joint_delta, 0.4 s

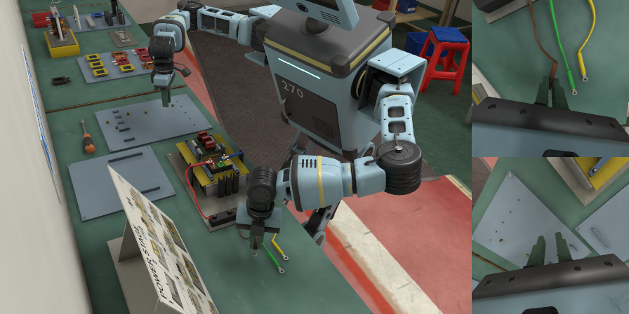R joints 117 79 -94 121 90 -89 -90, 397 -388 145, -1 -1 -100, 74 67 -1, 22. L joints 111 42 -103 91 -93 74 93, 539 243 49, 1 -1 -100, -68 74 -1, 8. Torso joints 430. Base. Camera 1088 751 911, -54 -59 -61, -76 65 3

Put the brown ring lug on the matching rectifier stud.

L522431507552523511145492 B500500500
